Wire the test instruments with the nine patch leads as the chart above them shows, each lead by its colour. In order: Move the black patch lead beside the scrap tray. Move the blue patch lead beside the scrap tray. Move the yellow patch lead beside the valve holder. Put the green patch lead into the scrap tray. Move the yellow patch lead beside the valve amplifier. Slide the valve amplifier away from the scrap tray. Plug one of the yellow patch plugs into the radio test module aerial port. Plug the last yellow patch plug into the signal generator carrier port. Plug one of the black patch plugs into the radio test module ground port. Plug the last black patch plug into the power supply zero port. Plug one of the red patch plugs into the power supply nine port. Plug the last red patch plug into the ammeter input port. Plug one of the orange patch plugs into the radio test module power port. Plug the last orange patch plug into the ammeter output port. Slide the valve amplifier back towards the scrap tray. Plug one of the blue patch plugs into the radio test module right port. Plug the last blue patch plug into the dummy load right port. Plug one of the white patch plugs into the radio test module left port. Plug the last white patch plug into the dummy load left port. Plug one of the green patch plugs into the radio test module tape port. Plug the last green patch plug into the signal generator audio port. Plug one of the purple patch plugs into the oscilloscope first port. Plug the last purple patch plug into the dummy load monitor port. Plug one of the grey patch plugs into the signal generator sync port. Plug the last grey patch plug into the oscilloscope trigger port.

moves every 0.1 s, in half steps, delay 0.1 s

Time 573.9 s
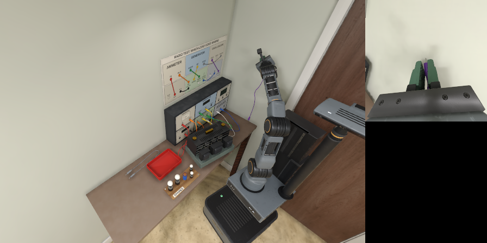C543 R634629538518508598571429493010e620655410

R467614493474478519500
R457626497472478519500
R448626498471478521500
R437624491469478523500
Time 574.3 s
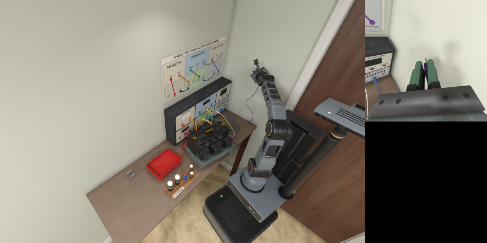C543 R627650537503526597578439514010e620655406

R427622484469476525500
R424618479470478524500
R422614477470478524500
R424614479470478524500
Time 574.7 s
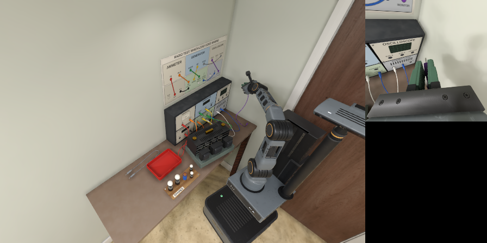C543 R610679532479546586583462540010e620655404

R422614484470478524500
R423614503470478524500
R424602526475476524500
R431590548481476522500
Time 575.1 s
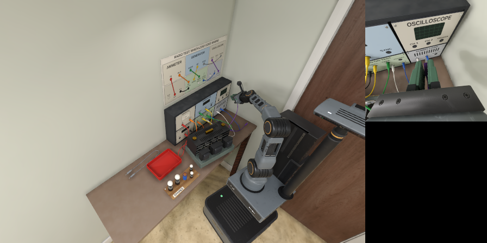C543 R594702533457556571580486559010e619656414

R439574560487478520500
R455550551494482516500
R468530538498486511500
R483510518
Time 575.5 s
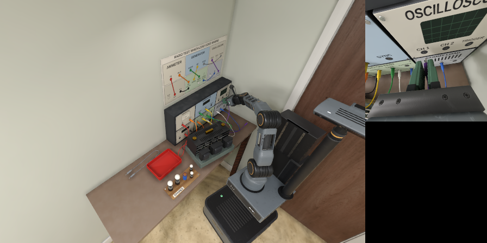C543 R584714542443555561572499569010e618660429

hold
hold
hold
hold
hold
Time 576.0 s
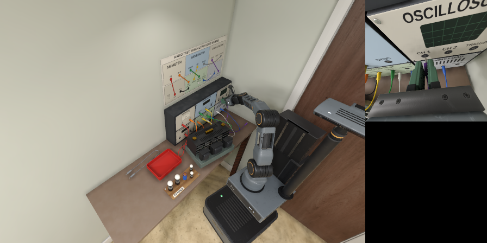C543 R583714543441554560571500570010e617661433

R498500501
R496502501
R493502504
R492500506
R493500507
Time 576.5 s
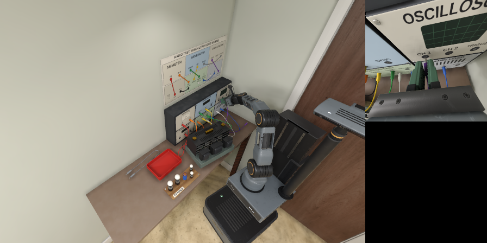C543 R582714544441554560571500570010e617662433

R494500506
R496500505501500502500
hold
hold
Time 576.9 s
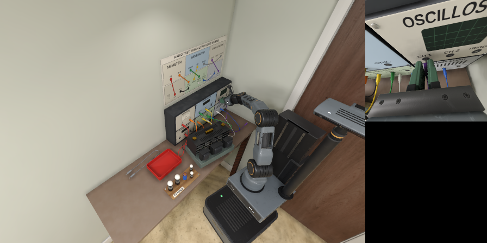C543 R581715545441554560571500570010e617662434

R494498506
R489498512
R487498516
R485498517
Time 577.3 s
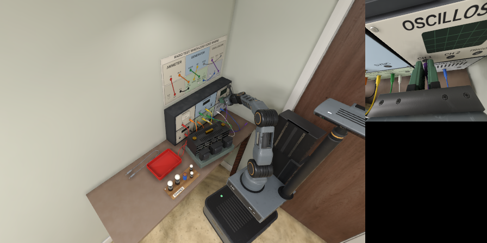C543 R580715546441555559571500570010e616663435

R482498519
R480498520
R485498517
hold
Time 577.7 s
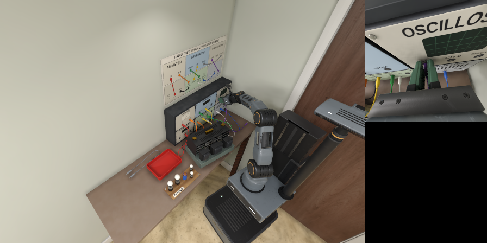C543 R579715547441556559571500570010e616663437

hold
hold
R493498507
R500500500504500502515
R502500499
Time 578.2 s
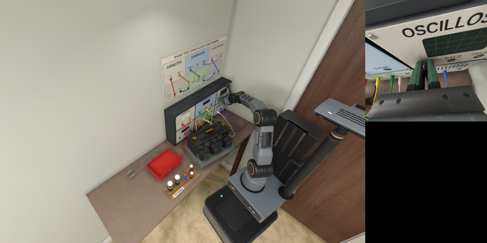C543 R579715547441555559571500570010e616663436

hold
hold
hold
hold
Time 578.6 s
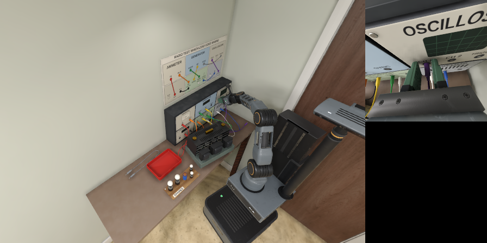C543 R579715547441554560571500570025e616663436

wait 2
R503496498500502500517
R513482487501506502500
R527466475501512504500
R549464465500530507500
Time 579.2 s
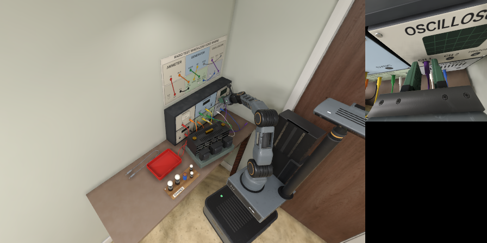C543 R582711544443553562574501567025e617661432

R572474460500548507500
R595496459501562504500
R613520464501568502500
R619548470498570501500
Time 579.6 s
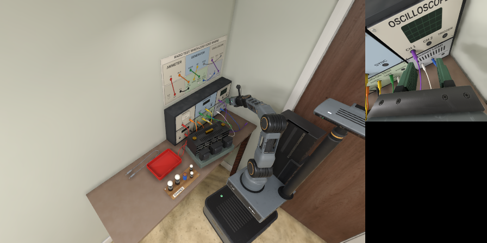C543 R600710536470551581595504532042e619656416

R614564470496570501500
R608578472496570501500
R601584474496568498500
R594594476496566498500
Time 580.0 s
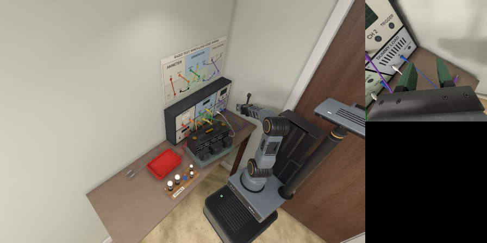C543 R623724530512553584599504484042e619656414

R584598475494564499500
R568606479496562498500
R544606487495556496500
R523590495495542496500
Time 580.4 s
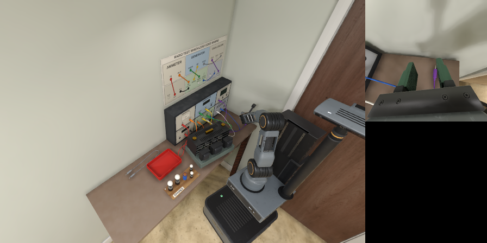C543 R637745526547555570582502443042e618660429

R509562496498528497500
R502532496
R500512500500504500500
hold
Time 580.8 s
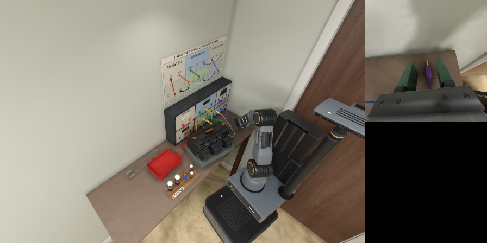C543 R638753525556554563575500434042e616663437

hold
R500500500500500500483
R499504498
R499508498
R500512500
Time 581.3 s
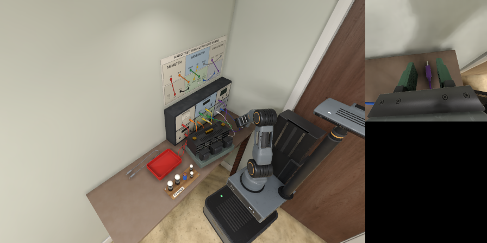C543 R638754525556554563575500433034e616664437

R502512499
R502512499
R499512498
R500512500
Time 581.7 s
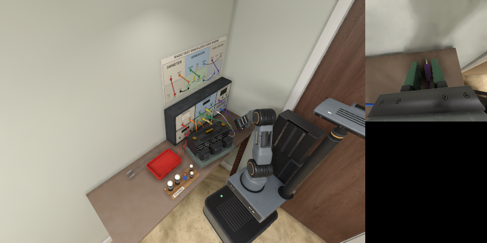C543 R638756525556554563575500433025e616664439

R500512500
R500512500
R500512500
R500500500
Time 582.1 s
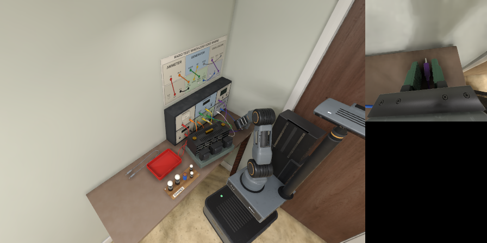C543 R638758525556554563575500433025e616665440

hold
hold
hold
hold
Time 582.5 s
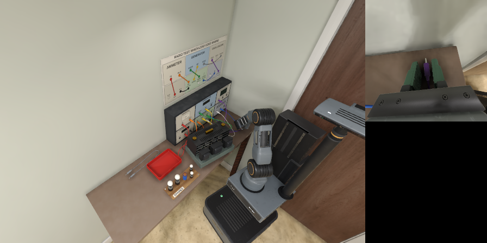C543 R638758525556554563575500433025e616665440

hold
R500500500500500500475
hold
hold
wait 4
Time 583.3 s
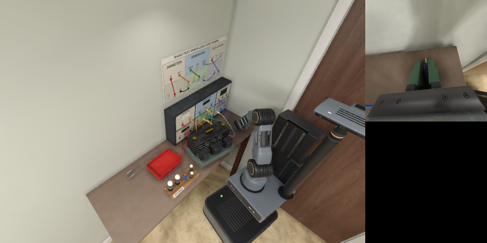C543 R638758525556554563575500433010e616665440

hold
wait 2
R492482491497490499500
R483460485494480502500
R481432482491464501500
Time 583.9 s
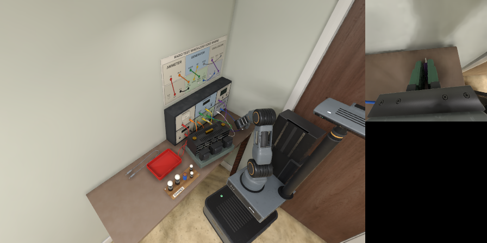C543 R637754523551556565579499439010e616662435

R480418487490452499500
R479420504491444497500
R476434525489440495500
R470454546490436492500
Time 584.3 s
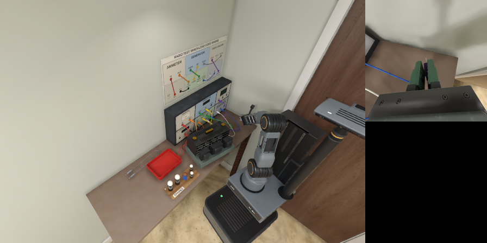C543 R632739524525561575596494473010e620657419

R460470552492436491500
R454482554494438492500
R451490554498440494500
R448498556503442493500
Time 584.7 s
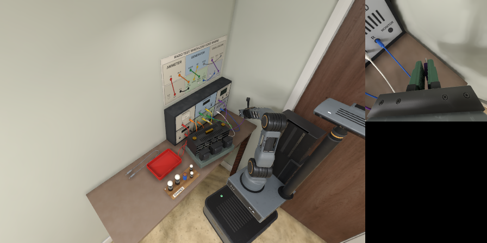C543 R623735535493564577598488518010e621658424

R442506565507444493500
R434520577507448493500
R432532586508452494500
R437542582508456502500
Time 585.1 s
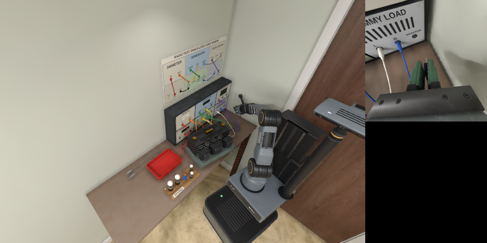C543 R611738551468561572583482553010e622665441

R450542569508462509500
R464530548506472513500
R477518527503482512500
R488508510501490509500
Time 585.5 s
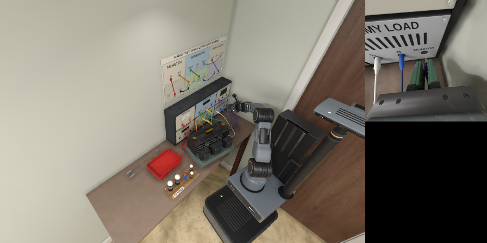C543 R603744561448555566571485569010e623675454

hold
hold
hold
R498502501
R497502502500502500500
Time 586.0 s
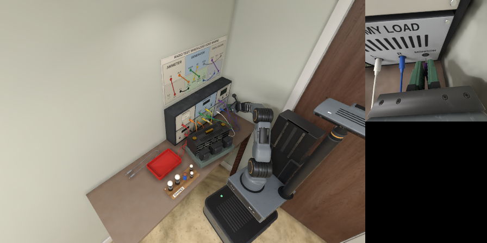C543 R602745562446554565570486570010e623676455

R493502504
R493500507
R491500508
R491500508
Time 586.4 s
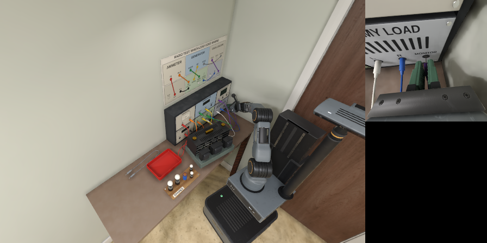C543 R601745563447554565571486569010e623677456

R494500506
hold
hold
R494500506
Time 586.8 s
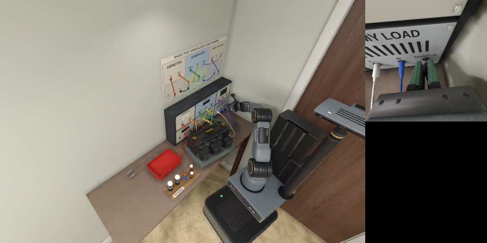C543 R600745564447554565571486569010e622677456

R488500510
R486500514
R484500515
R480500518
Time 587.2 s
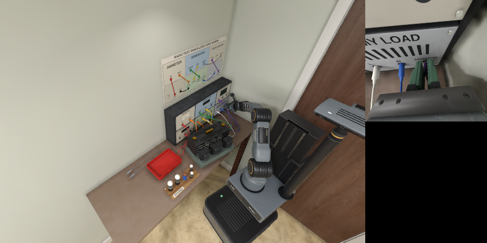C543 R599745565447555565571486569010e622678457

R478500522
hold
hold
R492498506
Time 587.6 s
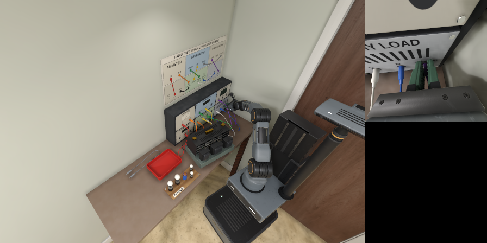C543 R598745566448555565571486569010e621679458

R498498501504498502514
R499498498
R502498499
hold
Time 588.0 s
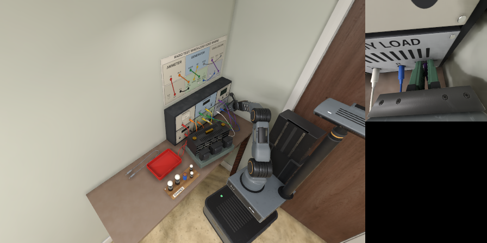C543 R598745566447554565570486570011e622678458

R499498498501500502500
hold
R500500500
R503500501
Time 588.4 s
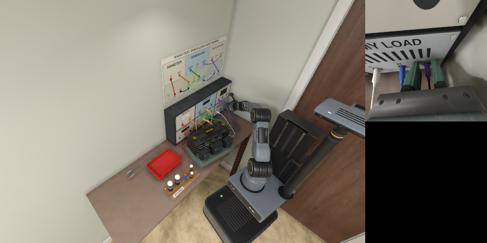C543 R598745566447554565571486569024e622678458

R503498498500500500517
R510484486500502500500
R519464471501506497500
R529440450503510493500
